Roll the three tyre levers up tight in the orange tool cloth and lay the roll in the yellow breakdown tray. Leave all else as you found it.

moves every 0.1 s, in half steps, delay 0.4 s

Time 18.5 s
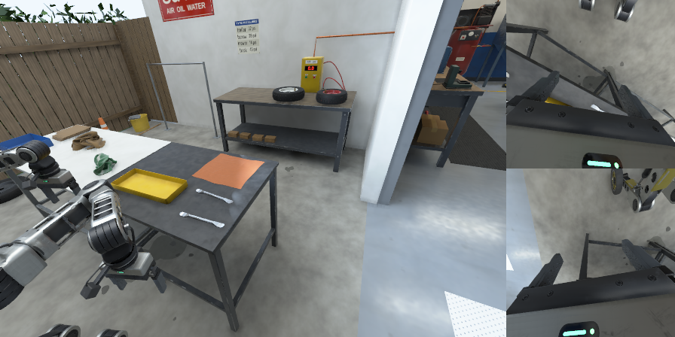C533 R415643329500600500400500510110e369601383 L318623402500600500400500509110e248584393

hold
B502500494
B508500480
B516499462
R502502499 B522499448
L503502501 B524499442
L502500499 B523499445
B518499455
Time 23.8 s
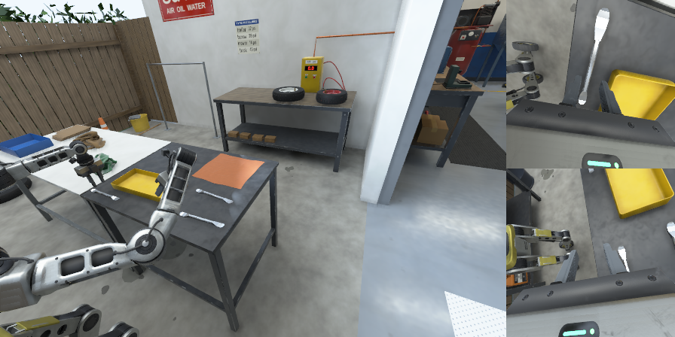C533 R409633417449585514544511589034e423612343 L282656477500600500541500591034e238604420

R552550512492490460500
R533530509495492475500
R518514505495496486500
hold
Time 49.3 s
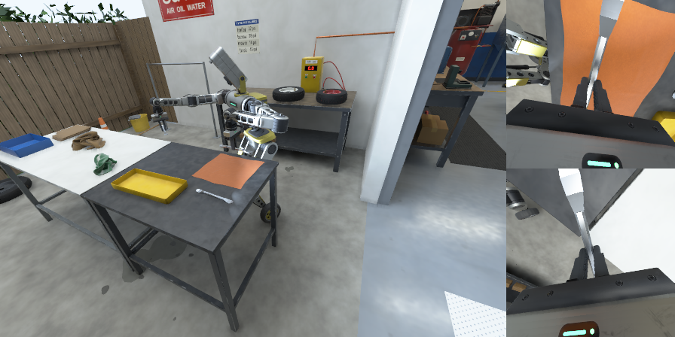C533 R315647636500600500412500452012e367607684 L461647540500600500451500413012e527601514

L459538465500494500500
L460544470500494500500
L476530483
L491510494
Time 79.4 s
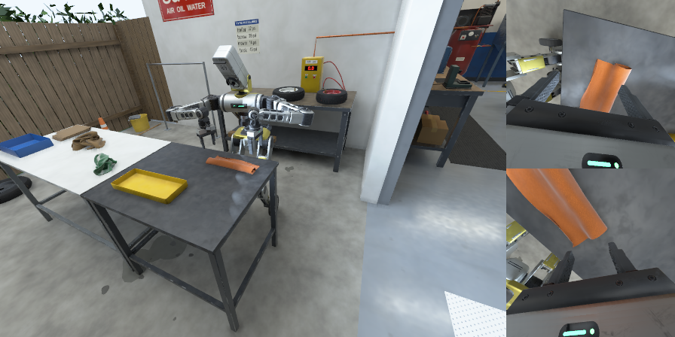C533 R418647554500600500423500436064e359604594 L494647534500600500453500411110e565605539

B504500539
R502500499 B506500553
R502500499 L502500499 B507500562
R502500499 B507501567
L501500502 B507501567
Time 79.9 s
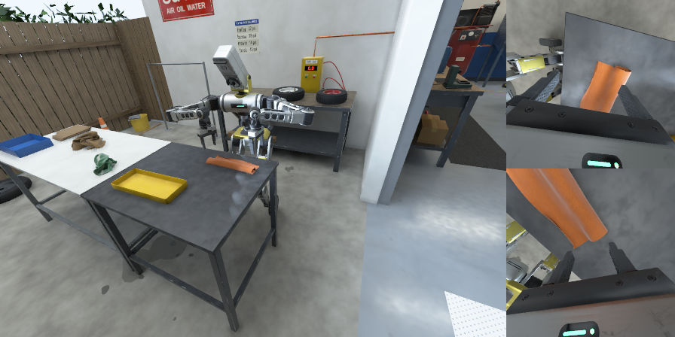C533 R422647551500600500427500432064e362604585 L498647534500600500458500409110e571605544

B507500563
B506500555
B504500543
B503500528
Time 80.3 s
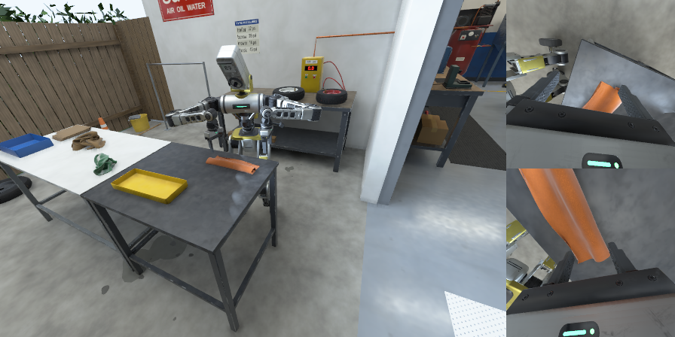C533 R438647539500600500441500419064e373604560 L516647537500600500476500403110e586604562

R498500501 B501500512
L498500497
L499500498
hold
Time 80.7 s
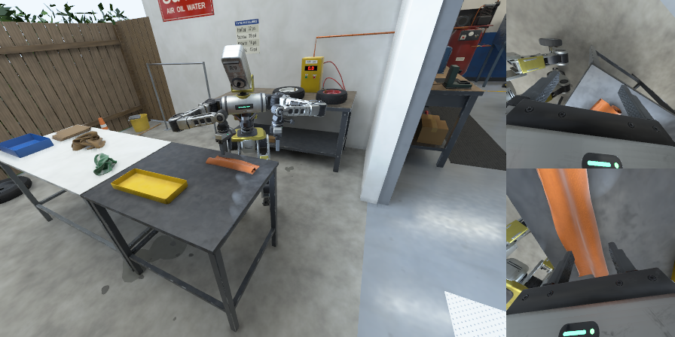C533 R453647531500600500455500411064e383604545 L530647543500600500492500400110e594605575

hold
R499516498
R498534497
R498556497500502500500
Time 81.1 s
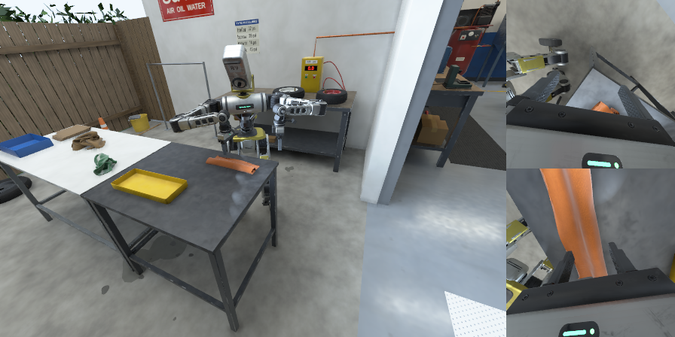C533 R453647531500600500455500411064e383604545 L530647543500600500492500400110e594605575

R497572495
R496578498
R497574499500500500491
R499560498
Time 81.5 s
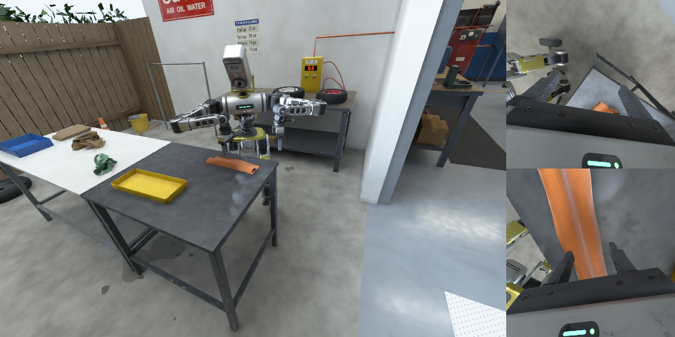C533 R452653531500600500455500411064e382608545 L530647543500600500492500400110e594605575

R502544499499500498495
R500528500
R500514500500500500500
R500506500
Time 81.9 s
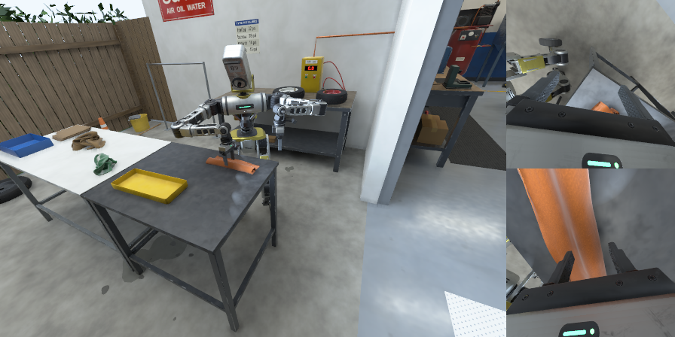C533 R452669531500600500454500411055e382615547 L530647543500600500492500400110e594605575

hold
hold
R500500500500500500460
R500500500500500500460
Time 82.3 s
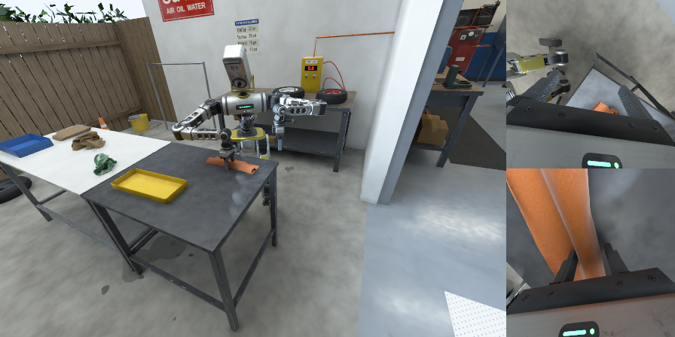C533 R452674530500600500454500411050e382617547 L530647543500600500492500400110e594605575

R500500500500500500460
R500502500500500500491
R500502500500500500492
R500502500500500500492
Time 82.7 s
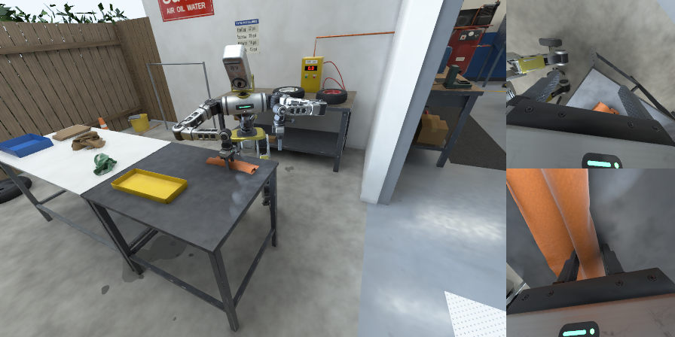C533 R452674530500600500454500411017e382617547 L530647543500600500492500400110e594605575

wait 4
R499484498
R499464498
R502436499
R500414500
R494412499
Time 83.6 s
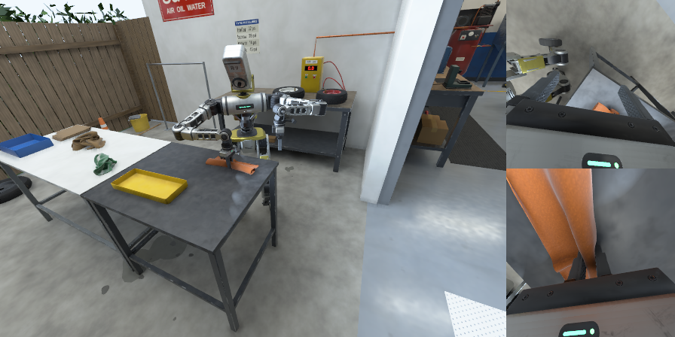C533 R452674531500600500454500411017e382617547 L530647543500600500492500400110e594605575

R487422495
R471440486498500501500
R452456477497500502500
R433474471495500503500
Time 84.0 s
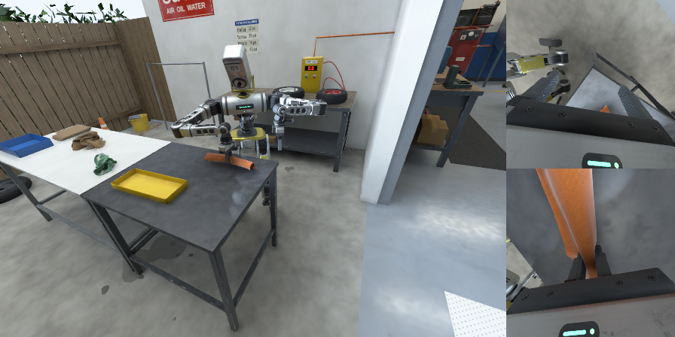C533 R451658530500600500454500411017e381610546 L530647543500600500492500400110e594605575

R421486463492498503500
R414492460492498503500e447486546
R414492460493498505500
R415492462493498505500
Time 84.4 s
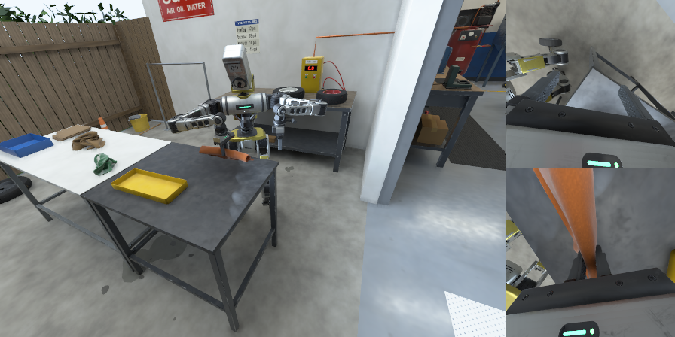C533 R444648527499600498454498411017e375605550 L530647543500600500492500400110e594605575

R414492460493500505500
R412494461492500503500
R413492463492498503500
R415492462492498506500
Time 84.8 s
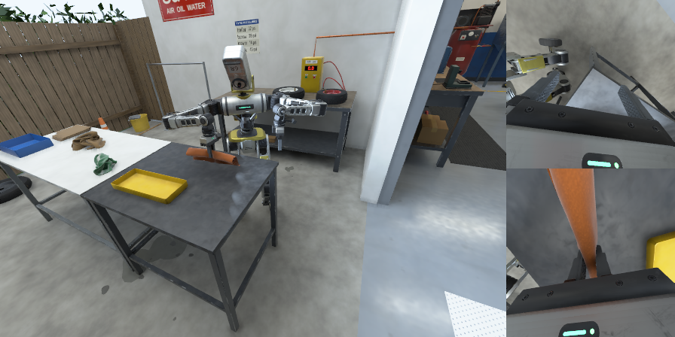C533 R425647518497600493456492411017e365603560 L530647543500600500492500400110e594605575

R414492460492498506500
R414492460492498503500
R414490460492498503500
R415490462493498505500e491492516
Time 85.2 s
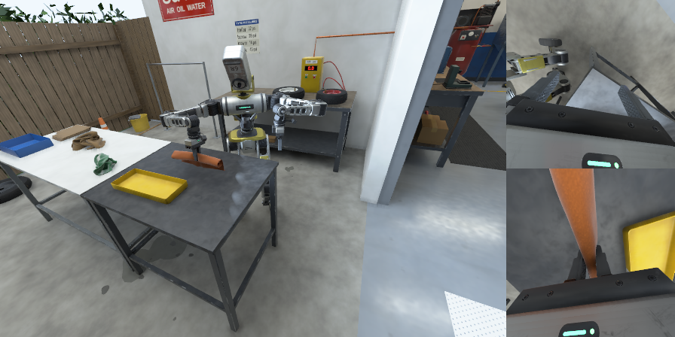C533 R406646509495599487457486411017e359603568 L530647543500600500492500400110e594605575

R415492462493500505500e494492512
R414492460491500504500e496494508
R412492461491498504500
R413490463492498503500
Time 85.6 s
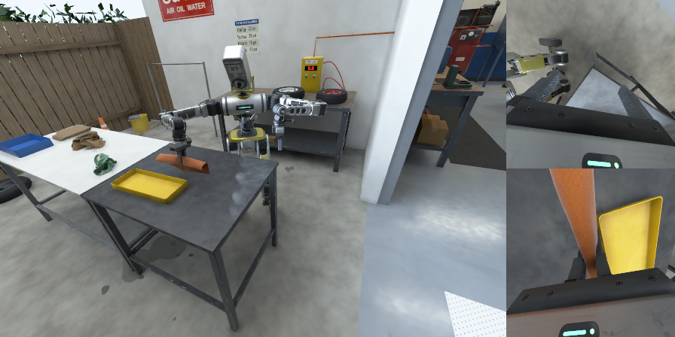C533 R384645499492598482459480411017e356602573 L530647542500600500492500400110e594605575

R415492462493498505500
R417492460492498506500
R417490460492498506500
R415488462492498503500
